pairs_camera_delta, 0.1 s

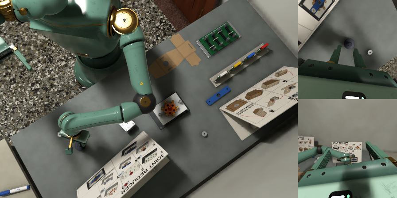R -418 -63 754, 66 75 -2, -71 61 -36, 110. L -316 194 1116, -11 49 87, -95 -31 6, 38. Base. Camera 1241, 0 -22 -98

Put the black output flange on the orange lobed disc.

R: position x=+1 y=+0 z=+0 rotation rx=-0.1 ry=+0.0 rz=-0.1 | L: position x=-14 y=+13 z=+28 rotation rx=-1.5 ry=+0.3 rz=+3.5 | base forward=+0 left=+0 turn_left=+0.0
